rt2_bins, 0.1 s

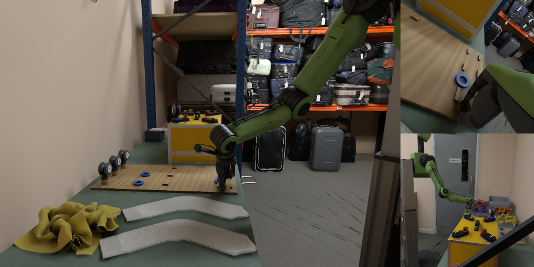R 339 -471 29, 0 0 -100, -81 -59 0, 13, tips 15 26 125, 15 63 126, 6 44 74, -10 40 66. Base. Camera 933 117 391, -63 -75 -20, -77 64 0

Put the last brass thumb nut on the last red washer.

0 128 128 128 128 128 128 255 128 133 126 128 124 127 128 128 128 128 128 128 128 128 128
